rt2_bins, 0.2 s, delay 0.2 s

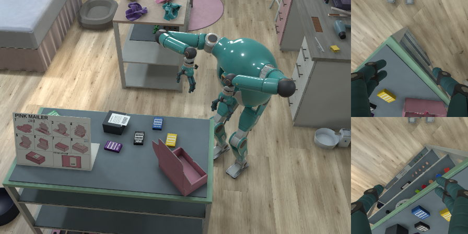R 381 -162 976, 17 0 -99, 0 100 0, 101, tips 0 -60 145, 12 59 147, -12 58 147. L 391 157 977, 18 -1 -98, 0 100 -1, 89, tips 0 54 146, 12 -52 147, -12 -52 147. Base. Camera 1550 1034 2467, -46 -51 -73, -74 67 0

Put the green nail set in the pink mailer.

0 128 128 128 128 128 128 49 128 128 128 128 128 128 128 128 128 128 128 128 128 128 128 74 128 128 128 128 128 128 128 128 128 129 121 129
